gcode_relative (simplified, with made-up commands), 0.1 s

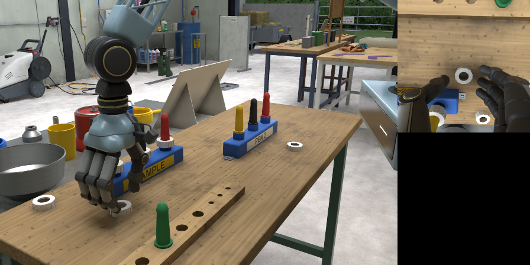R 674 156 50, 0 1 -100, 34 94 0, 63, tips 0 -44 176, 30 42 178, 0 42 178, -30 42 178. Base. Camera 349 837 425, 21 -93 -31, -98 -22 0

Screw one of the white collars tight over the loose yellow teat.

G91 G1 X-0.2 Y0.0 Z-5.6 A0.0 B0.0 C0.0 S62.4
